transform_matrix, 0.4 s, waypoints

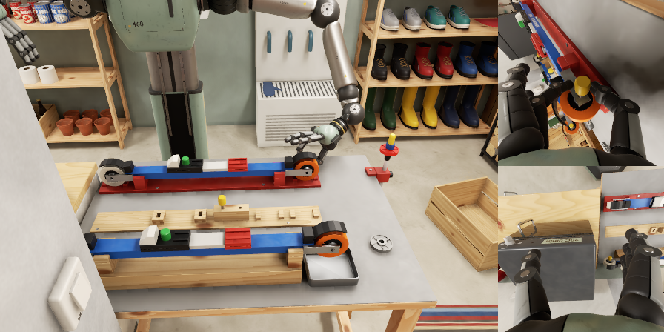R 503 -317 450, 0 0 -100, 0 100 0, 126, tips 0 -75 145, 23 74 147, 0 74 147, -23 74 147. L 433 481 51, 44 -77 -46, 6 53 -84, 24, tips 0 22 144, 23 -82 143, 0 -20 145, -23 -86 142. Base. Camera 1441 266 768, -81 3 -59, 4 100 -2
right matrix: -1.000 0.000 -0.001 0.503 0.000 1.000 -0.001 -0.317 0.001 -0.001 -1.000 0.450; gripper: 0.126; thumb: 0.000 -0.075 0.145; index: 0.023 0.074 0.147; middle: 0.000 0.074 0.147; ring: -0.023 0.074 0.147
left matrix: -0.894 0.060 0.444 0.433 -0.348 0.533 -0.771 0.481 -0.284 -0.844 -0.455 0.051; gripper: 0.024; thumb: 0.000 0.022 0.144; index: 0.023 -0.082 0.143; middle: 0.000 -0.020 0.145; ring: -0.023 -0.086 0.142
base: 0.000 0.000 0.000

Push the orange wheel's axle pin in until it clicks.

right matrix: -1.000 0.000 -0.001 0.503 0.000 1.000 0.000 -0.317 0.001 0.000 -1.000 0.450
left matrix: -0.894 0.060 0.444 0.407 -0.348 0.533 -0.771 0.481 -0.283 -0.844 -0.455 0.052; gripper: 0.027; thumb: 0.000 0.023 0.145; index: 0.023 -0.102 0.129; middle: 0.000 -0.022 0.146; ring: -0.023 -0.103 0.129
